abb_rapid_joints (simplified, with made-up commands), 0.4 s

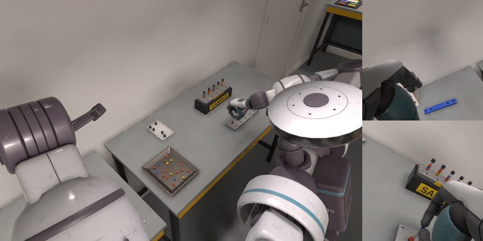R joints 98 101 -100 138 27 -58 83, 475 -483 73, 9 -4 -100, 92 -39 10, 0, tips 24 45 134, 27 70 136, 9 54 84. L joints 36 114 28 98 111 -89 18, 502 515 675, 0 0 -100, -100 0 0, 119, tips 21 14 152, 30 -130 154, 6 -130 154. Torso joints 480. Base. Camera 100 610 1130, 41 -59 -70, -83 -56 -2
T_ROB_R: MoveAbsJ [97.8,101.4,-100.4,138.5,27.3,-58.0,82.8], v10, fine, tool0;
T_ROB_R: g_MoveTo 0.0;
T_ROB_R: Set_thumb [24.0,44.7,133.7];
T_ROB_R: Set_index [27.0,70.4,136.2];
T_ROB_R: Set_middle [8.7,54.4,84.1];
T_ROB_L: MoveAbsJ [35.8,113.6,28.0,97.9,111.5,-88.7,18.2], v10, fine, tool0;
T_ROB_L: g_MoveTo 119.0;
T_ROB_L: Set_thumb [21.4,13.5,151.9];
T_ROB_L: Set_index [29.9,-129.6,153.6];
T_ROB_L: Set_middle [5.8,-130.1,154.5];
Set_torso [479.8];
Set_base [0.0,0.0,0.0];

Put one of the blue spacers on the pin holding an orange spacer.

T_ROB_R: MoveAbsJ [96.4,100.4,-102.0,137.5,24.1,-57.0,85.2], v50, fine, tool0;
T_ROB_R: Set_thumb [24.2,48.3,132.3];
T_ROB_R: Set_index [27.3,67.4,134.8];
T_ROB_R: Set_middle [8.7,54.3,84.2];
Set_base [-0.1,-0.1,0.0];
